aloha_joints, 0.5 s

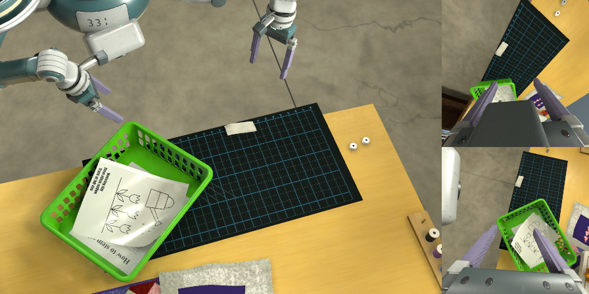R joints 81 32 -65 104 -79 89 -29, 306 -21 1092, -10 43 -90, 98 20 -2, 80. L joints 36 94 -19 103 104 -94 144, 288 383 1108, 18 -15 -97, 76 65 4, 80. Torso joints 625. Camera 1132 38 2233, -49 13 -86, 23 97 2
[0.622, 1.641, -0.323, 1.802, 1.809, -1.638, 2.516, 1.00, 1.406, 0.556, -1.143, 1.824, -1.385, 1.545, -0.498, 1.00, 0.625]

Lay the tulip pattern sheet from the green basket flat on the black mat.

[0.641, 1.626, -0.325, 1.798, 1.799, -1.658, 2.520, 1.00, 1.407, 0.554, -1.139, 1.822, -1.383, 1.549, -0.498, 1.00, 0.677]
